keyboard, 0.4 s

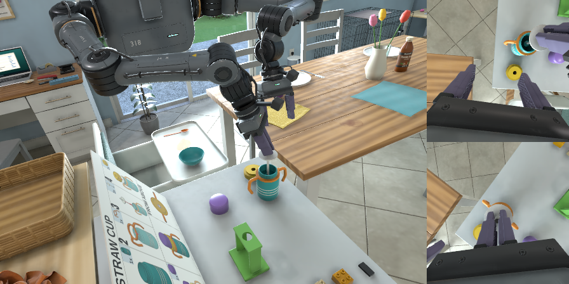R 107 470 629, 38 92 -13, -32 0 -95, 10. L 158 439 744, 10 95 -29, -95 0 -32, 80. Camera 651, -6 56 82, 99 10 0

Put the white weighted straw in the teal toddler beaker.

R> a1 f47 x10
